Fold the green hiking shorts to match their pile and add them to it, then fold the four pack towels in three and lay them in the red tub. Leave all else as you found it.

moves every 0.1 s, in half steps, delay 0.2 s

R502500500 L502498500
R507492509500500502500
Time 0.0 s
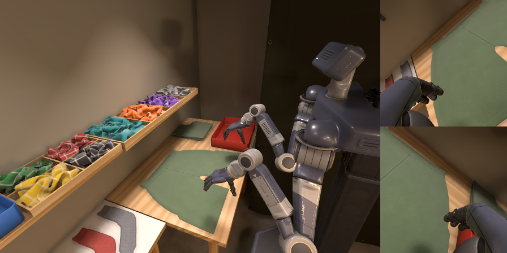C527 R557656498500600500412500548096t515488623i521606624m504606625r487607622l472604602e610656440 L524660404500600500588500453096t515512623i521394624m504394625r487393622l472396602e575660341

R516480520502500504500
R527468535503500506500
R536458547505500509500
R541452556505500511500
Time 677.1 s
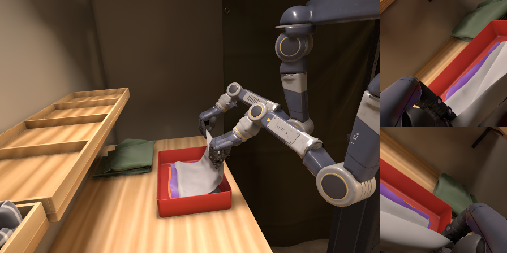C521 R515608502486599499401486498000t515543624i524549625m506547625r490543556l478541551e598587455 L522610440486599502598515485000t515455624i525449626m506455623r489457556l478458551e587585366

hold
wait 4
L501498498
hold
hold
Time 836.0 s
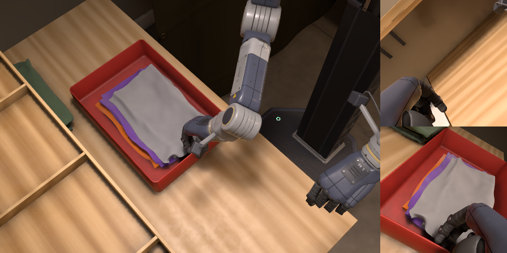C562 R494755367492597479434510574006t515536625i523560625m506555626r490540566l479539559e536706433 L559709321491599495585510552024t515481624i516426626m506457575r490460566l479460559e620708385

Rt500501500i500495500m500499499
Ri500495500
Ri500495500
Rt501508497i499497499m500496498r500500499
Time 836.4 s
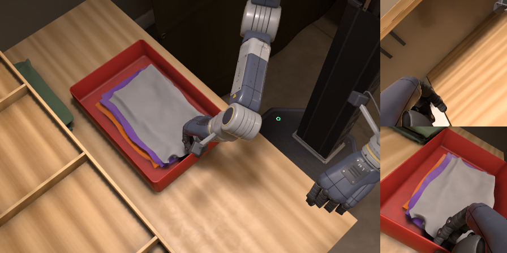C562 R494755367492597479434510574002t515537625i524554625m506554626r490540566l479539559e536706433 L559709321491599495584510552024t515481624i516426626m506457575r490460566l479460559e620708385

Rt503525490i498490495m499488494r500500497l500501498
Rt505538479i496484491m498481489l501500497
Rt506541476i496482490m497480488r500500497l501500497
Rm497480487r500500497l501501498
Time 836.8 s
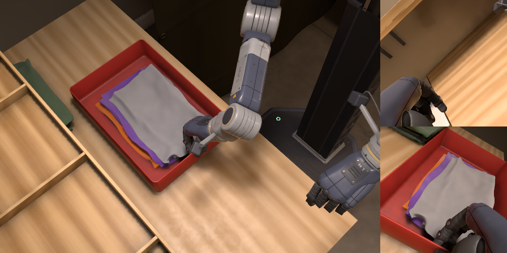C562 R494755367492597479434510574000t515540624i524552624m507552625r490540564l479539557e536706433 L559709321491599495584510552024t515481624i516426626m506457575r490460566l479460559e620708385

R501498502t506540476r500500497l501500498
Ri497482491r500500497l500500498
Rr500500497l500500498
hold
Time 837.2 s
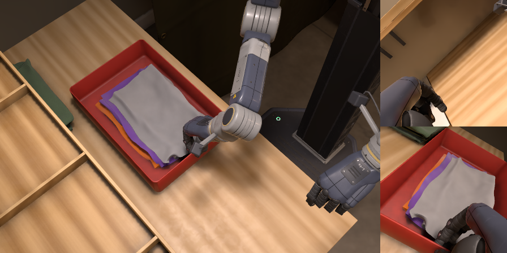C562 R494755367492597479434510574000t515540624i522552624m507552625r490540561l479540555e536706433 L559709321491599495584510552024t515481624i516426626m506457575r490460566l479460559e620708385

Rr500501497l500501498
R497498510
R491498518
R483498525r500501499l500501499
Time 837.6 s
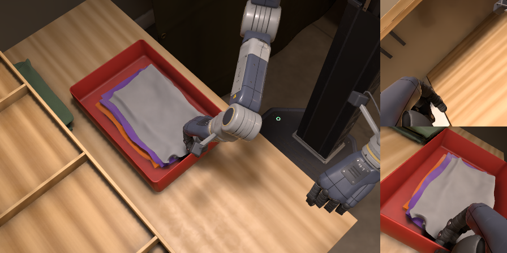C562 R494755368492597479433510574000t515540624i521552624m507552625r490541557l479541552e536706434 L559709321491599495584510552024t515481624i516426626m506457575r490460566l479460559e620708385

R479498532
R479498537
R477498538r499501499
R477498538
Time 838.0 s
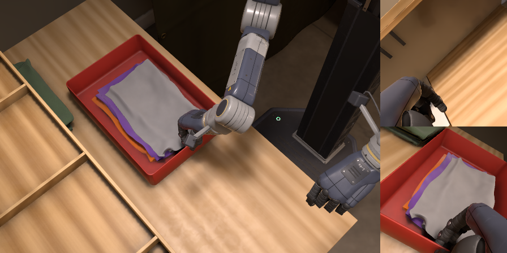C562 R489755374492597479434510574000t514540624i521552624m507552625r490542557l478541551e537707438 L559709321491599495585510552024t515481624i516426626m506457575r490460566l479460559e620708385

R477498538
R477498538
R477498538
R478498539
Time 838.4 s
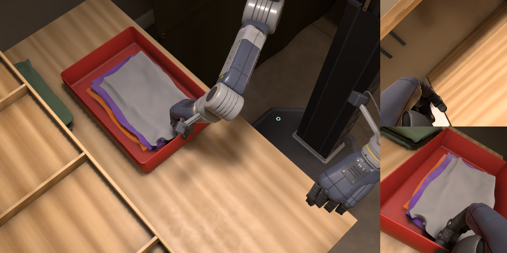C562 R484755382492597479433510574000t514540624i521552624m507552625r489542556l478542551e539708444 L559709321491599495585510552024t515481624i516426626m506457575r490460566l479460559e620708385

R478498539
R478500539
R477498538
R478498535
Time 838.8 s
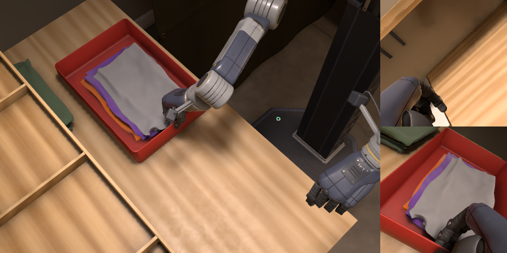C562 R479755390492597479433510574000t514540624i521552624m507552625r489542556l478542551e542709448 L559709321491599495585510552024t515481624i516426626m506457575r490460566l479460559e620708385

R479498532
R484498527
R490498520
R495498510
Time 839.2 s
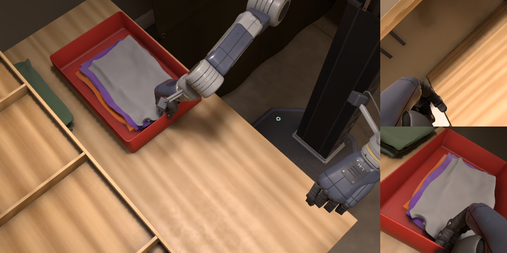C562 R474755397492597479434510574000t514540624i521552624m507552625r489542556l478542551e543709451 L559709321491599495585510552024t515481624i516426626m506457575r490460566l479460559e620708385

hold
hold
hold
R497498510
R491498516
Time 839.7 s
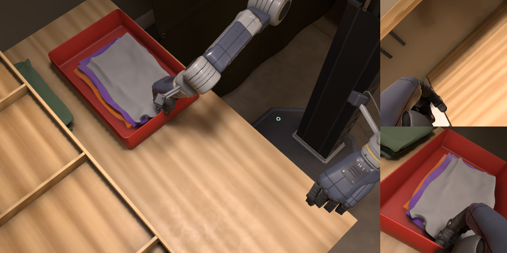C562 R473755398492597479434510574000t514540624i521552624m507552625r489542556l478542551e544709451 L559709321491599495585510552024t515481624i516426626m506457575r490460566l479460559e620708385

R487498524t506540476i498483491m497479487r500501500
R483498531
R479498537
R477498538
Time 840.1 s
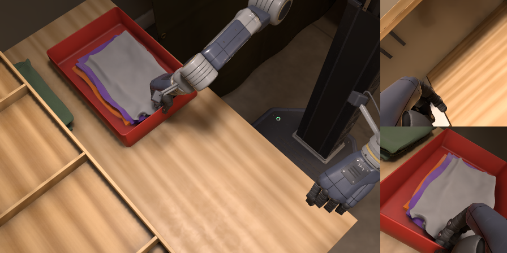C562 R471755402492597479434510574000t514540624i522552624m507552625r490543556l478542551e545709452 L559709321491599495585510552024t515481624i516426626m506457575r490460566l479460559e620708385

R477498538
R477498538
R477498538
R477498538
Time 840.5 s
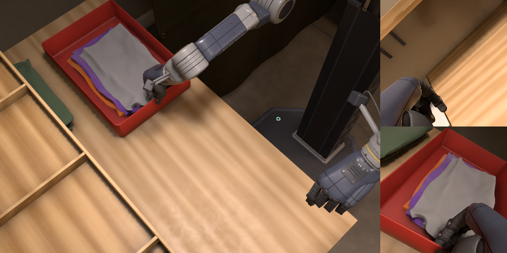C562 R465755410492597479434510574000t514540624i522552624m507552625r490543556l478542551e547709453 L559709321491599495585510552024t515481624i516426626m506457575r490460566l479460559e620708385

R477498538
R477498538
R478498535
R481498532
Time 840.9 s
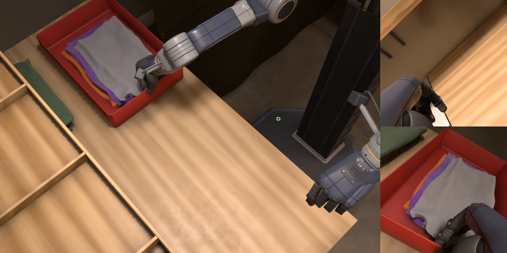C562 R460755418492597479434510574000t514540624i522552624m507552625r490543556l478542551e547709453 L559709321491599495585510552024t515481624i516426626m506457575r490460566l479460559e620708385

R486498526
R489498518
R495498510
hold
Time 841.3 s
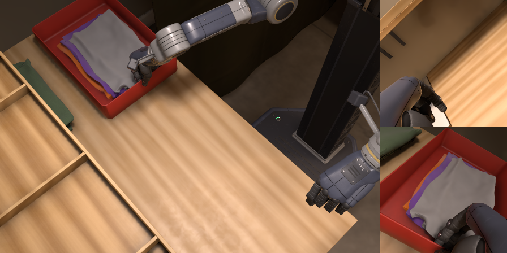C562 R456755424492597479434510574000t514540624i522552624m507552625r490543556l478542551e547709453 L559709321491599495585510552024t515481624i516426626m506457575r490460566l479460559e620708385

hold
Rt505540476i497484492m498479486
R501498502498500501500
R502498499i496486493
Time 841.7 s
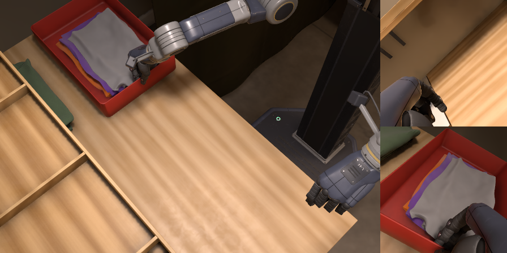C562 R455755425492597479434510574000t515540624i524552624m506552625r490543556l478542551e547709453 L559709321491599495585510552024t515481624i516426626m506457575r490460566l479460559e620708385

Ri494490495m498480487
Ri495488494
Rt506540476i497484492
Ri496485493m498479486
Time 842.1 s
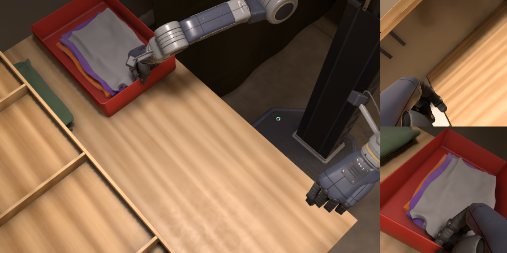C562 R455755425491597479434511574000t514540624i524552625m506552625r490543556l478542551e547709453 L559709321491599495585510552024t515481624i516426626m506457575r490460566l479460559e620708385

Rt504531484i496489495m498484490
Rt500512496i497496498m499494497
Rt499499500i499501500m500501500
Rt499498500i499502500m500502500
Rt500497500i500503500m500503500
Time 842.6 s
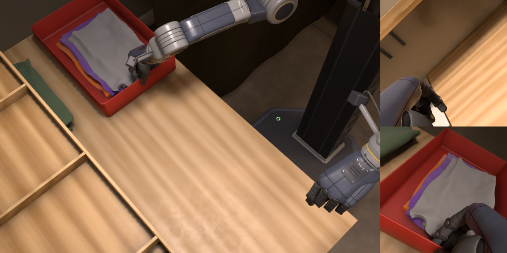C562 R455755425492597478434511574000t515539624i525553625m506553625r490543556l478542551e547709453 L559709321491599495585510552024t515481624i516426626m506457575r490460566l479460559e620708385

Rt500497500i500504500m500504500
Rt500489500i500513500m500513500r500498503l500499501
Rt500487500i500514501m500514500r500497504l501498505
Ri499511501m500511500r500498506l500499504
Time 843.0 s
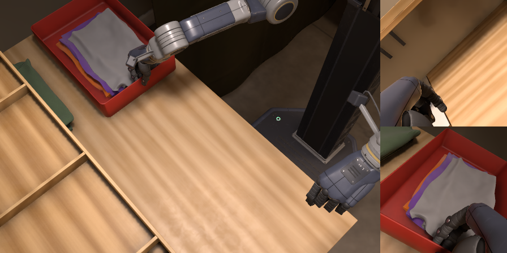C562 R455755425492597478434511574010t514534624i525559625m506559625r490542557l478541551e547709453 L559709321491599495585510552024t515481624i516426626m506457575r490460566l479460559e620708385

Rt501495500l500499503
Rl500500502
Rr500500502
Rr500500502l501500502
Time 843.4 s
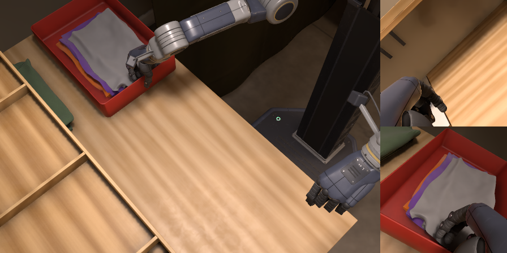C562 R455755425492597478434511574032t515523624i524570626m506570625r490540563l478540557e547709453 L559709321491599495585510552024t515481624i516426626m506457575r490460566l479460559e620708385

Rr500500502
Rr500500502l500500502
Rl500500502
hold
R503496501t500496500i500504500m500504500
R503482501t500488500i500513500m500512500
R503466501t500487500i500514500m500513500
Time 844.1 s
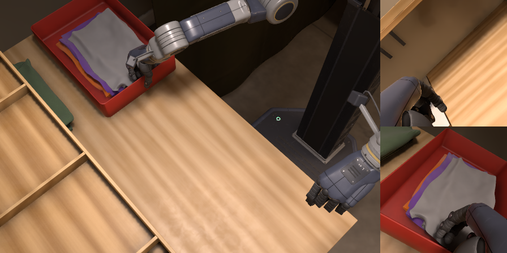C562 R455755425492597478434511574033t515523624i524571626m506571625r490540566l478539560e547709453 L559709321491599495585510552024t515481624i516426626m506457575r490460566l479460559e620708385

R502448499
R504434499
R508426497503494503500
R512420498505488507500t500499500
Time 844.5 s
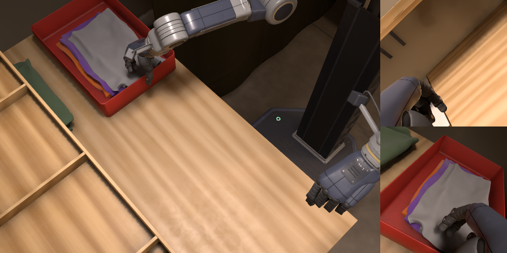C562 R456744425491597478434511574059t515510624i524584626m506584625r490540566l478539560e546709452 L559709321491599495585510552024t515481624i516426626m506457575r490460566l479460559e620708385

R520420497506484511500
R528422495506482513500
R533426493506482511500
R538428489504480511500
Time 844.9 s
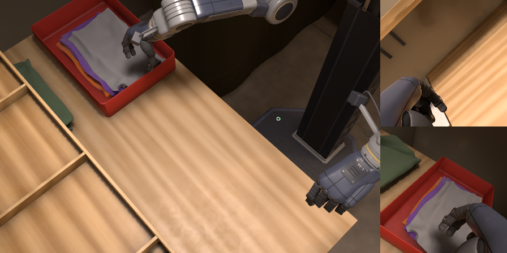C562 R459727424486597481425502566060t515509624i524584626m506584625r490540566l478539560e548709454 L559709321491599495585510552024t515481624i516426626m506457575r490460566l479460559e620708385

R544432487506480511500
R549436487506484511500
R551442489506484511500
R549448487503486509500
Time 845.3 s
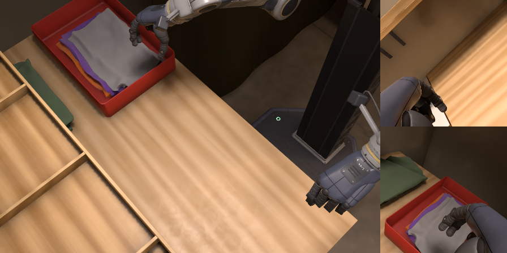C562 R469711421480597483417493555060t515509624i524584626m506584625r490540566l478539560e550709457 L559709321491599495585510552024t515481624i516426626m506457575r490460566l479460559e620708385

R539460491503490508500
R528472495503492503500
R516486497
R504496499500498500500
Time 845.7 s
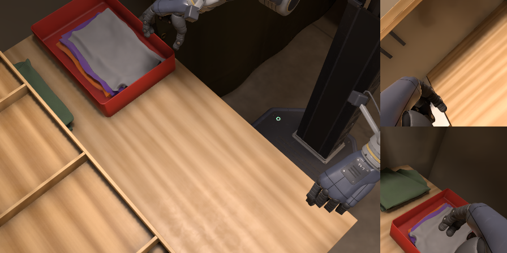C562 R477702419476596484413486547060t515509624i524584626m506584625r490540566l478539560e551709459 L559709321491599495584510552024t515481624i516426626m506457575r490460566l479460559e620708385

hold
hold
R503498503
hold
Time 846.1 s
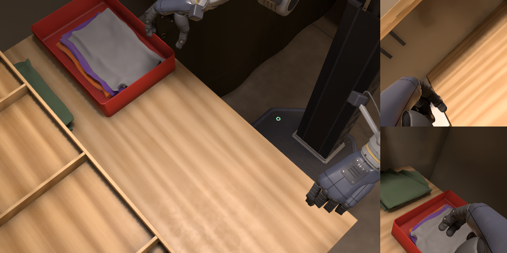C562 R477702418476596484412486546060t515509624i524584626m506584625r490540566l478539560e551709459 L559709321491599495585510552024t515481624i516426626m506457575r490460566l479460559e620708385

hold
hold
hold
hold
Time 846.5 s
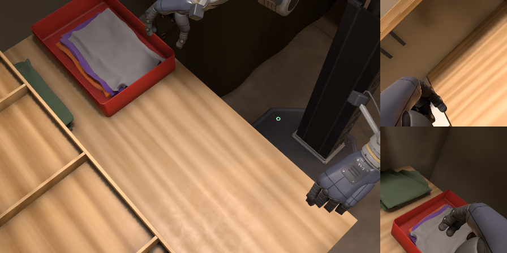C562 R478701419477596484412486546060t515509624i524584626m506584625r490540566l478539560e551709459 L559709321491599495584510552024t515481624i516426626m506457575r490460566l479460559e620708385

hold
hold
hold
hold
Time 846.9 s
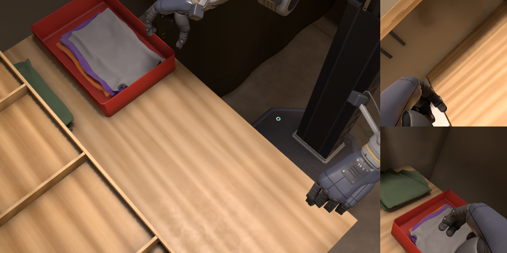C562 R478701419477596484412486546060t515509624i524584626m506584625r490540566l478539560e551709459 L559709321491599495585510552024t515481624i516426626m506457575r490460566l479460559e620708385

hold
hold
hold
hold
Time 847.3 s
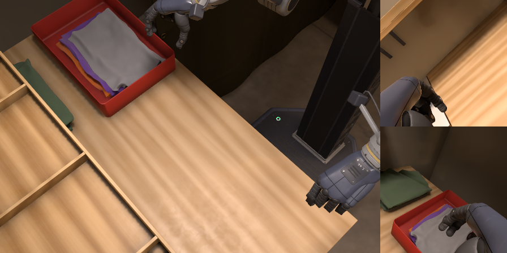C562 R478701419477596484412486546060t515509624i524584626m506584625r490540566l478539560e551709459 L559709321491599495585510552024t515481624i516426626m506457575r490460566l479460559e620708385

done
